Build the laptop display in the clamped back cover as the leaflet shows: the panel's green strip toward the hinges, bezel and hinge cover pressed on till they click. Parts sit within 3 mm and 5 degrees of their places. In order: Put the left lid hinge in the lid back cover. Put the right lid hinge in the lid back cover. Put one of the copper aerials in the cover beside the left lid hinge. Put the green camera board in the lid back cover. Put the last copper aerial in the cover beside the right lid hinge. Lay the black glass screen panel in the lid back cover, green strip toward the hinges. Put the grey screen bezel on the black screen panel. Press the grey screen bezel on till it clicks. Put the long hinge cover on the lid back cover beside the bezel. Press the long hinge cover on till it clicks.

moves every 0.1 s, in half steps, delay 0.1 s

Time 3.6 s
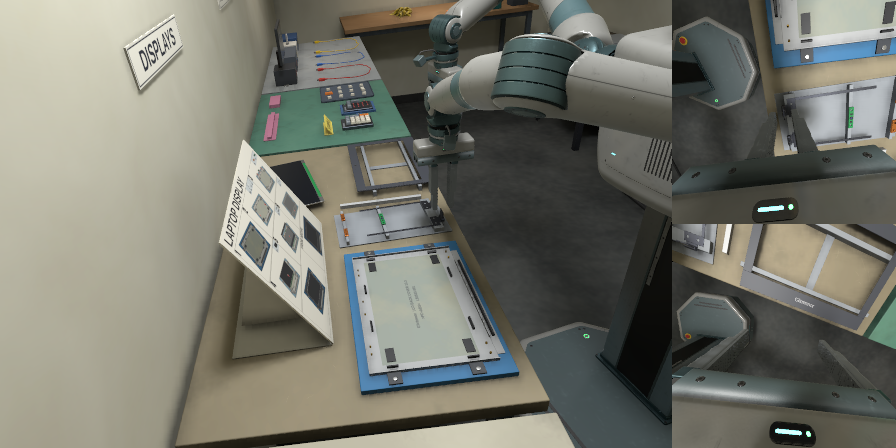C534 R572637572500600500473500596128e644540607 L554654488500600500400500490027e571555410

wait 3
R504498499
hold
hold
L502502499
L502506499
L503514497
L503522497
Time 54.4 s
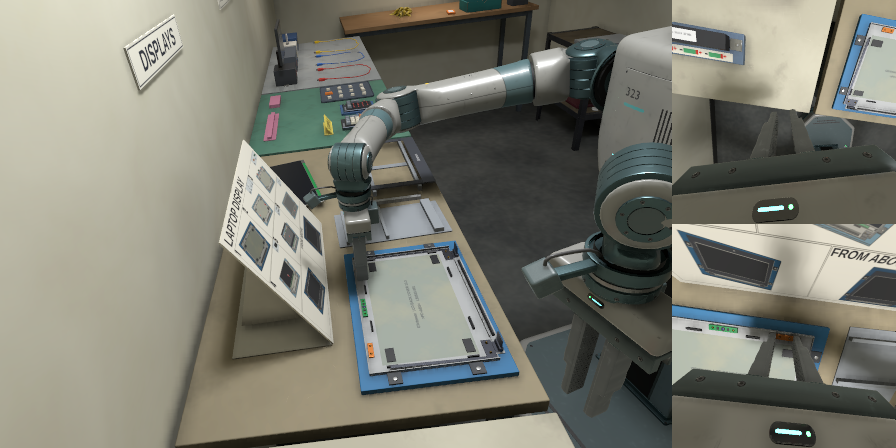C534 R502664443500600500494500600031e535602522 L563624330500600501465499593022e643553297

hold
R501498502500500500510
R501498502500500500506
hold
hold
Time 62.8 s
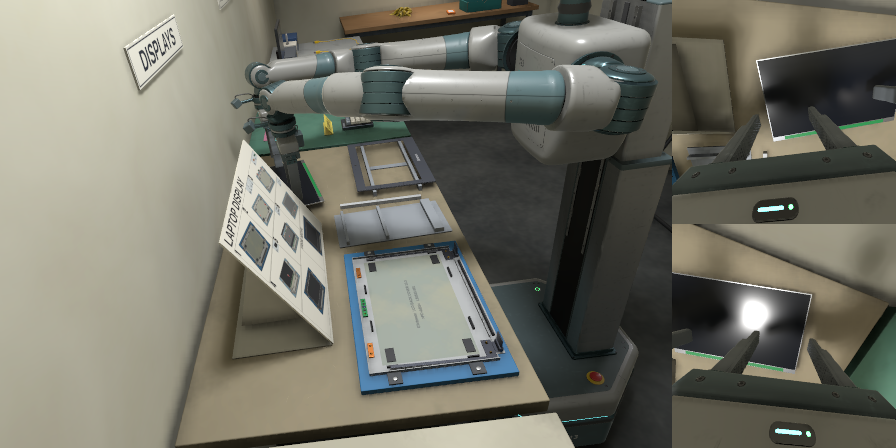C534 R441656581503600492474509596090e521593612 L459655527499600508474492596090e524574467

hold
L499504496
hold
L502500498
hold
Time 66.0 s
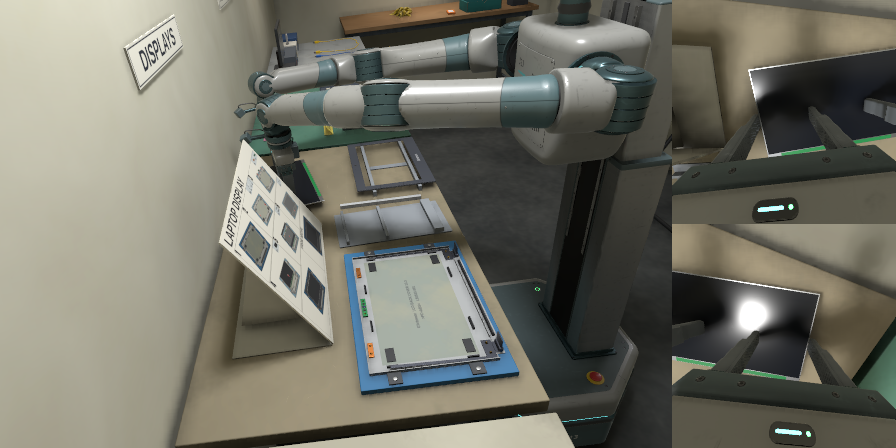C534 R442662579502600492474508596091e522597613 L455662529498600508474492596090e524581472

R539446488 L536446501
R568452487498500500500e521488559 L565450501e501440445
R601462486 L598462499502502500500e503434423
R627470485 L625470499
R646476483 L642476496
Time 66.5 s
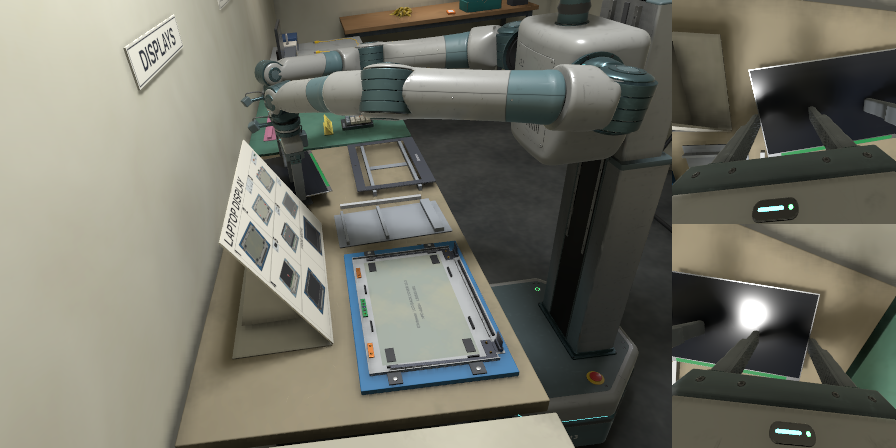C534 R451654578501600493475507596091e525594621 L464654529498600507474492596091e524572465

R651482477496502497500 L647480491
R646484466 L641482479502502498500
R636488452496502497500 L629486465504504499500e518452420
R620490432496502497500 L611488443
R603492413498502498500 L595490423504504499500
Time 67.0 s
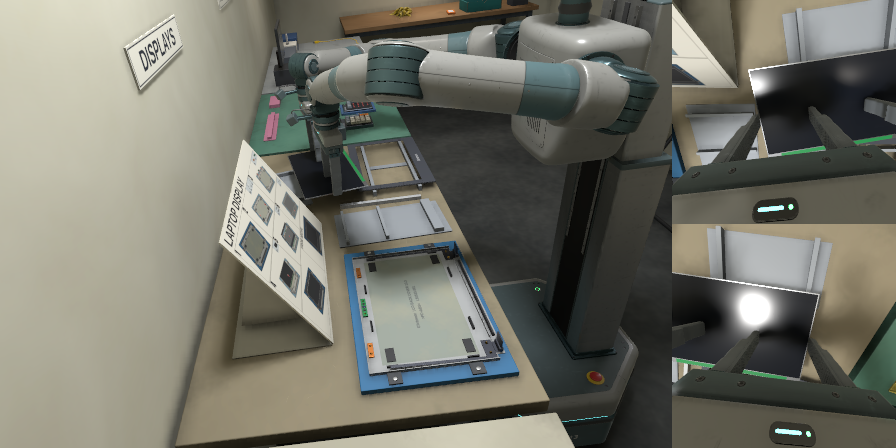C534 R477651575501600493476507597091e535596639 L489652525497600507475492597091e527559448

R587496391498504498500e480504469 L577494401502504498500
R573498372 L560496384502506498500
R561498359496504497500 L548498371502506498500
R554500352496504497500 L542498362502506498500e547498371
R551500347496504499500 L539500359502506498500e553500370
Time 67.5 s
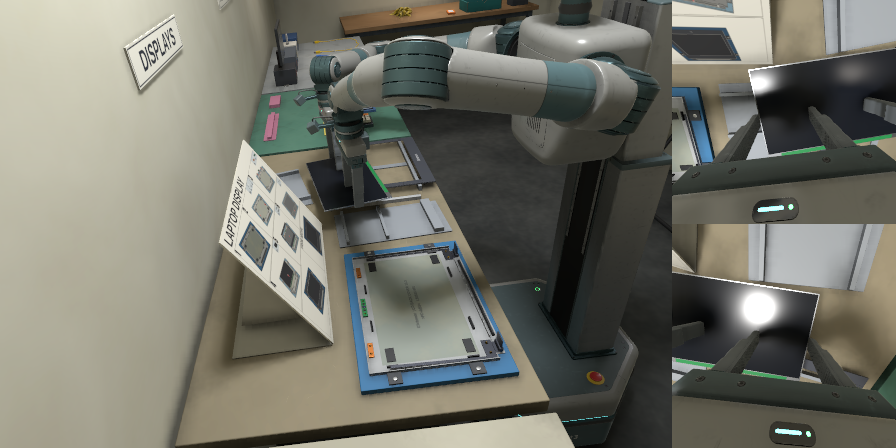C534 R491651555501600493479507598091e532597634 L502652505498600508478492597091e532554428

R551500347498504500500 L539500357502506500500e561502371
R552500345498504500500 L539500357502506500500e567506371
R552500345496506499500 L539500357502506500500e572512376
R550500345 L539498357502506500500e580514377
R549500347496506499500 L539500359e585518380
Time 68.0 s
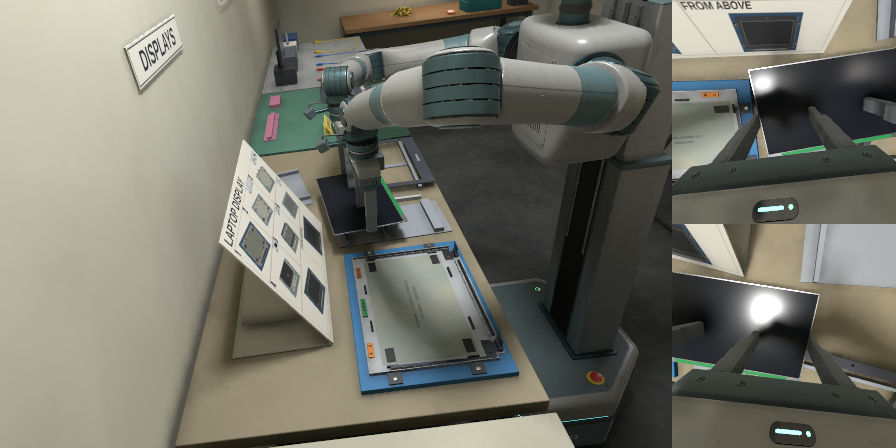C534 R499652528501600493483507598091e523598615 L508652477499600508482492598091e544554403

R549500347 L537500358502506500500e593522382
R549500347498506500500 L537500358e595524391
R549500347 L537500358502506500500
R551500347496506501500 L537500358500506500500
R551500347 L539500359500506500500
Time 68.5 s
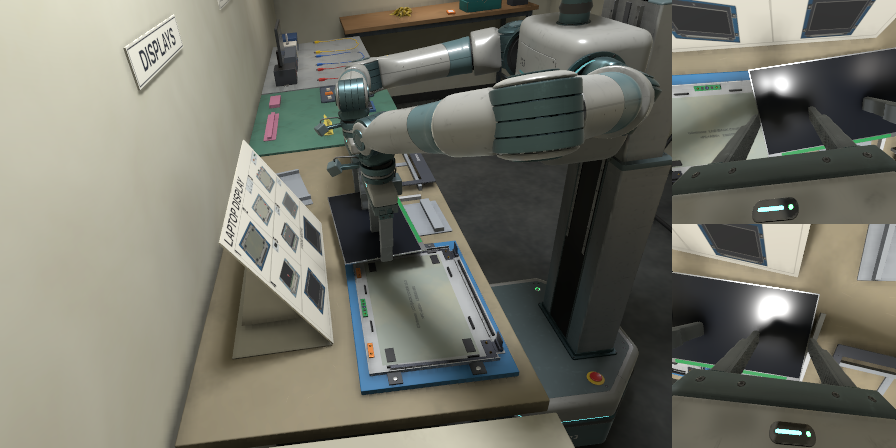C534 R507653501501600494486507599091e517599591 L515653450499600508486492599091e561557381

R551500349496506501500 L538500361502506500500
R549500349 L538500361502506500500e614554419
R549500349496506499500 L538500361e615554427
R549500349 L536500360502506500500
R549500349496506499500 L536500360
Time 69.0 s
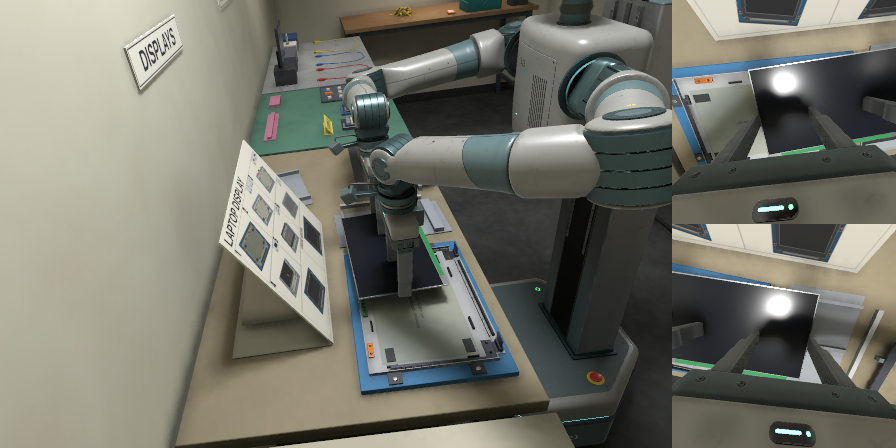C534 R516654474501600493490507599091e517599565 L521654422499600508489492599091e583565365

R548500353 L536500364500506500500
R547502358496506501500e541488366 L536502371
R541506378e541494386 L532506392500504500500
R534510403e537498409 L525512415502504500500
R524516433 L517518446
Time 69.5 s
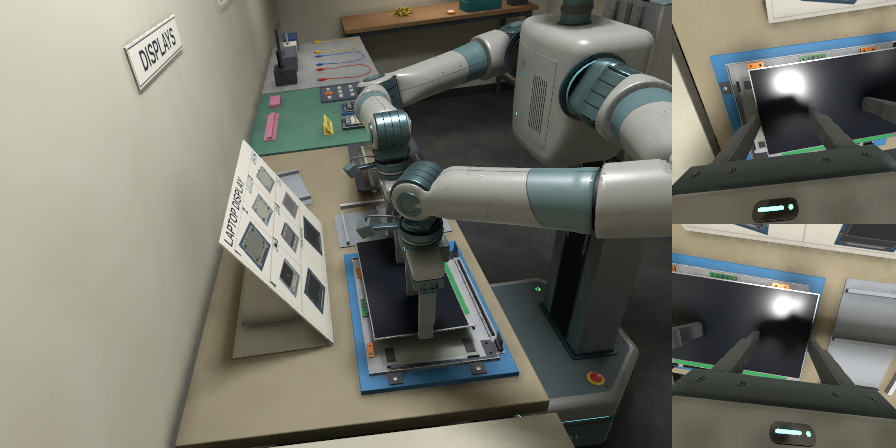C534 R523655448501600494493506600091e524598539 L527655397500600508493492599091e602574356

R516522460 L510522471
R509522477 L506522491
R504518489 L504518501
R504510493 L503512505
hold
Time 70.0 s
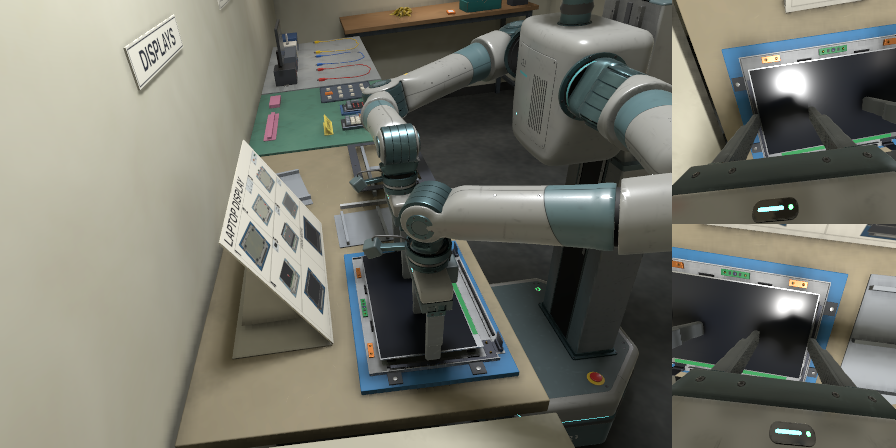C534 R525659442501600493494507600091e527600532 L529659391500600508494492599091e607577354

R505500495
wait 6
L502496511
R505498497 L502498511
R504500499 L502502513
R504502499 L502504513
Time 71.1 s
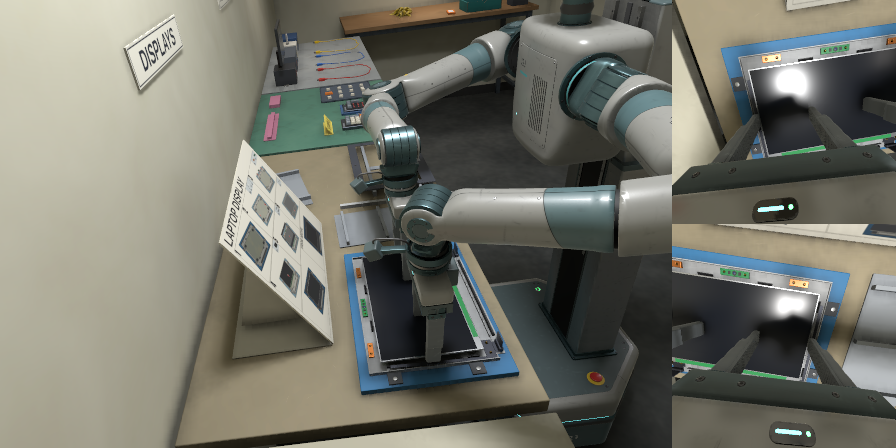C534 R525660442501600493494507600091e527601532 L529660391500600508493492599091e607577354

R504506499 L502508513
R502508498 L502508511
R503508496 L502508511
R503506496 L502506509
hold
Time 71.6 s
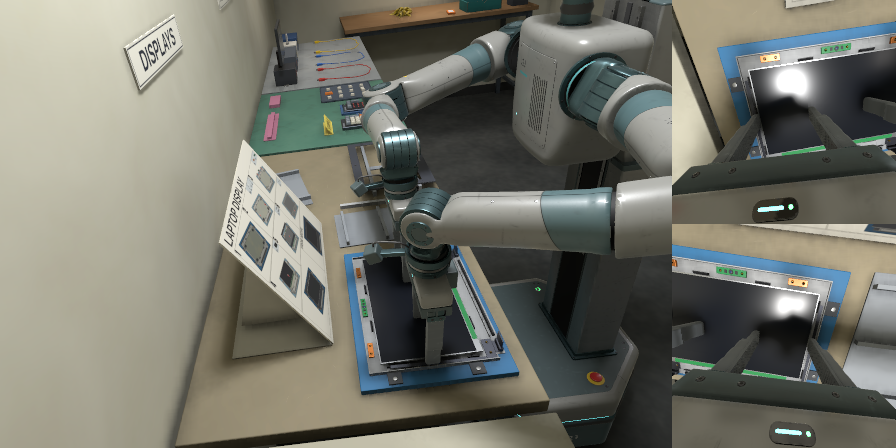C534 R525662443501600493494507600091e527602533 L529662391500600508494492599091e606577354

hold
L502502509
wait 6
R503496495
hold
L503502507
R504496493
hold
hold
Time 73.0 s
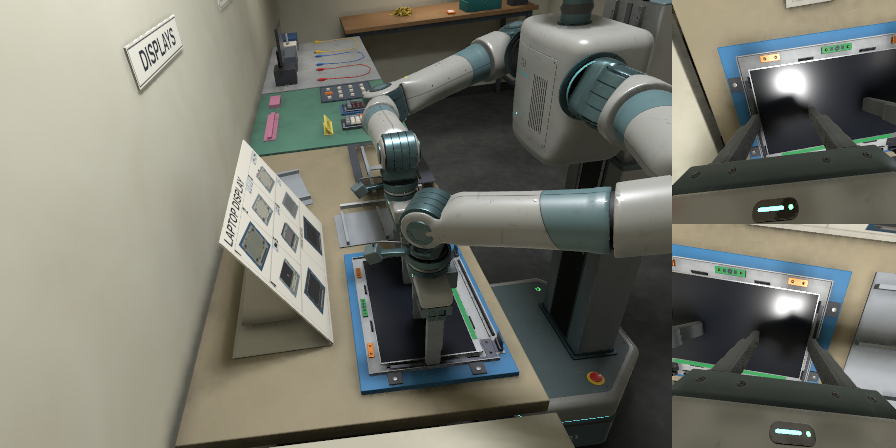C534 R525663443500600493494507600091e527602532 L529662391500600507494493600090e606577354

hold
hold
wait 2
R505496497 L501498504
R504494499 L502496502
R504490503 L502494500
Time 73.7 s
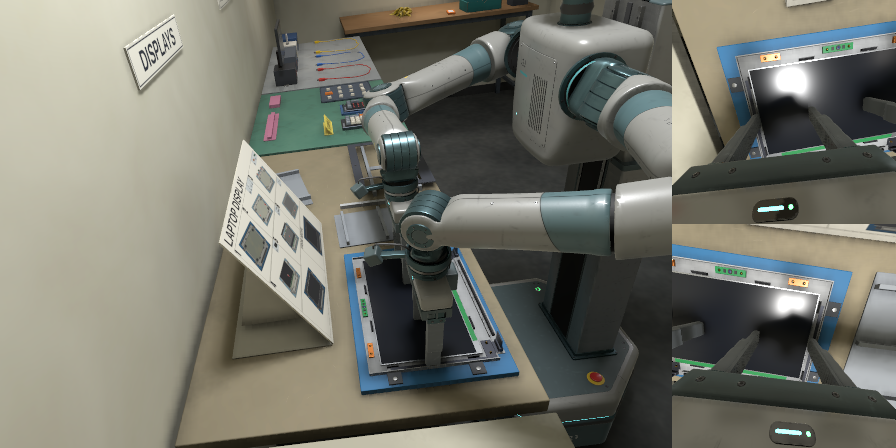C534 R525663443501600493494507600091e527602532 L529663391500600508494492599090e606578354

R503482505 L502486498
R503466505 L502472498
R502452511 L504458503
R502452543 L504454529
R502460580e469486571 L504458562
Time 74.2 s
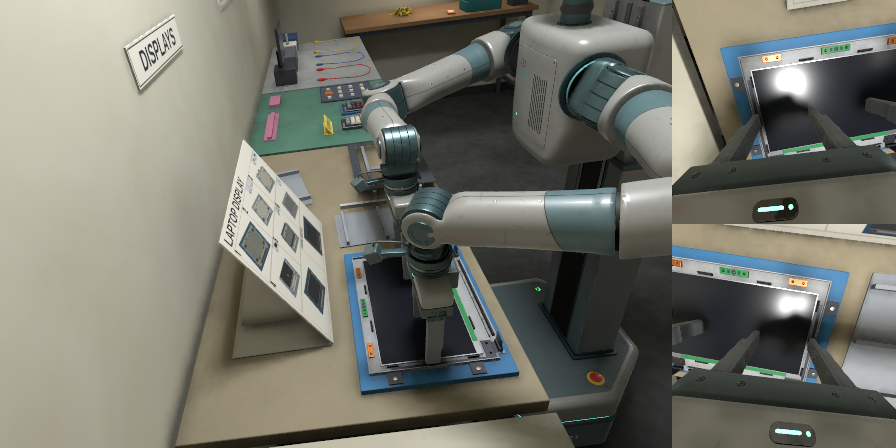C534 R526659443500600492493508599090e527601533 L529660391499600509494491599090e607578354

R503476619e460498608 L502470600
R503486646 L503480629
R503494658 L505490646
R506496662 L506496652e409468535
R506498664 L508498655e402464541
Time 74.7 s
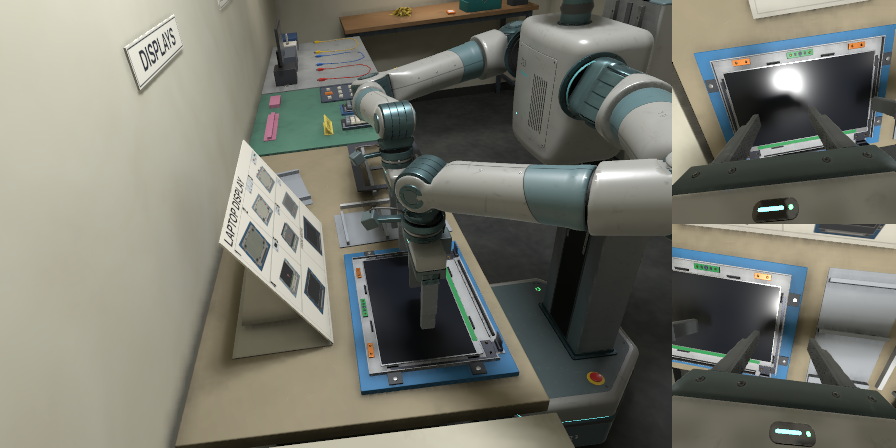C534 R526654463500600491493509599090e520600553 L529655408499600509494491599090e600574356

R506498664 L507498657
R505500666 L507498657
R505500666 L507498657
R505500666 L507498657e380468578
R505498666 L507498657
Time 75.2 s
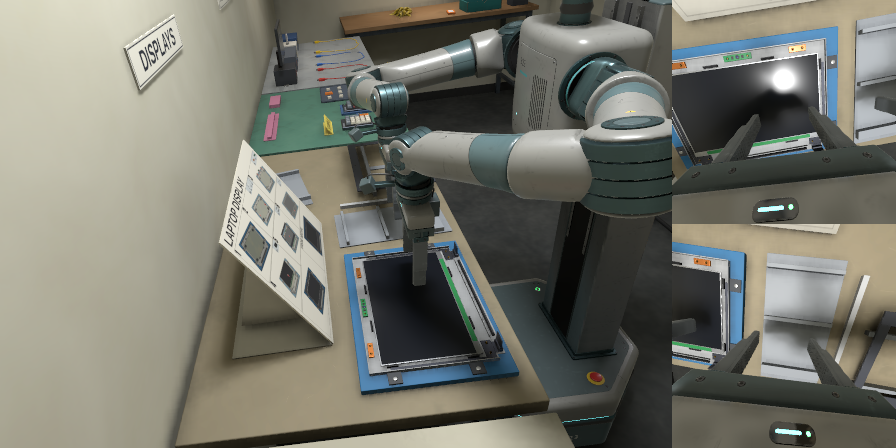C534 R526654493500600491493509599090e517603582 L529655436499600508494492599090e580567366

R506498664 L507498657
R506498664e541496663 L507498657e381476606
R506500664 L505498656e383480617
R506500664 L506498654e389480625
R506498664 L505498656e394486632
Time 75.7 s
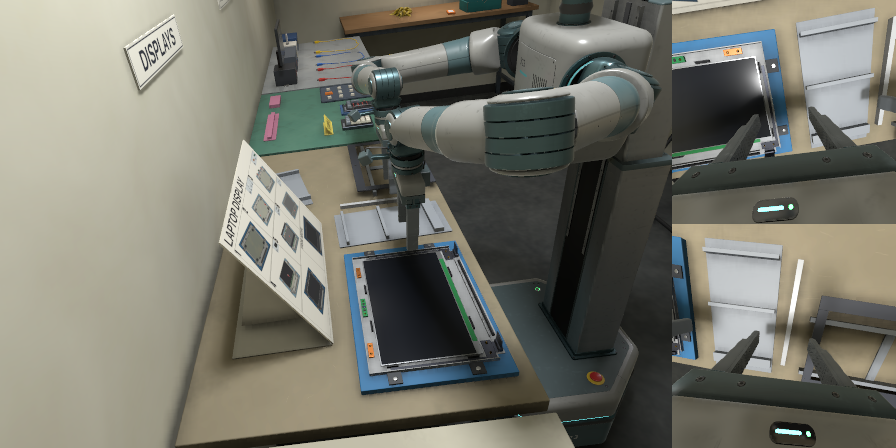C534 R526654523500600491493509599090e523603613 L530655465500600508494492599090e557561384

R506498662 L507498657e403486638
R506498662 L507498657
R506498662 L508498655
R506498662 L508498655
R506498662 L506498654e437500651
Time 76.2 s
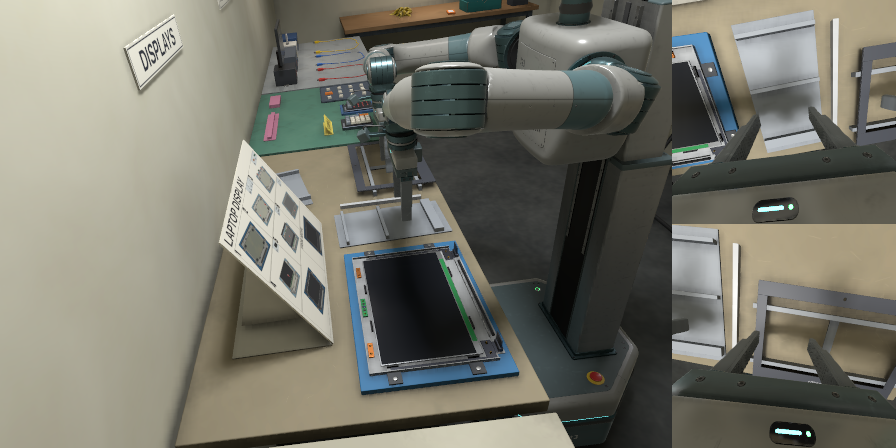C534 R527654554500600491493509599090e539601643 L531655494500600508494492599090e539558410

R506498660 L506498654502498500500e447500652
R506498660 L506498654e455504650
R504498660 L508500653e465506652
R505498658 L507498648
R506498644 L506500632
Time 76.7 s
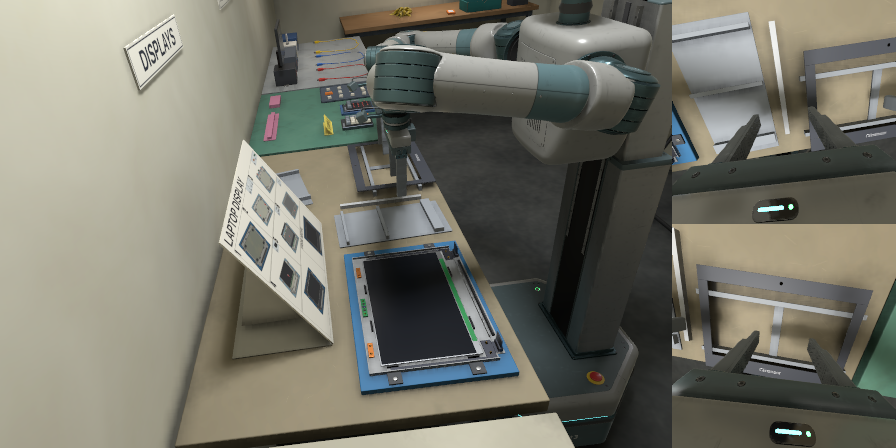C534 R528654584501600491493509599090e563598666 L531655524500600508493492599090e529558438

R504500623 L505502609
R503502586 L503504574
R502504551 L504506542
R502504523 L502506519
R502504509
